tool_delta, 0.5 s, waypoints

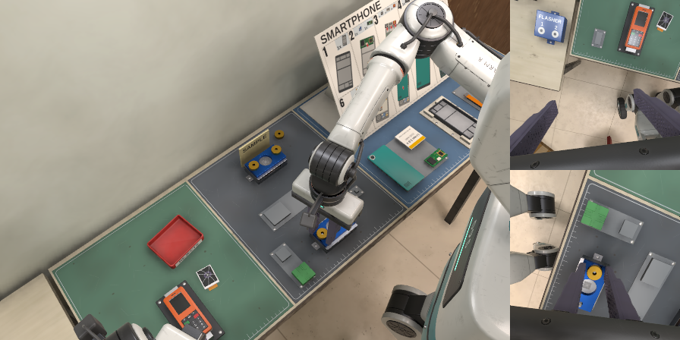R 88 894 440, 0 100 0, -79 0 61, 32. L -151 708 89, 0 100 0, 48 0 88, 128. Base. Camera 1743, -5 83 56, 100 6 0

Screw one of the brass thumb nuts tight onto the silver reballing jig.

R500500500500500506468 L500500500 B500500500
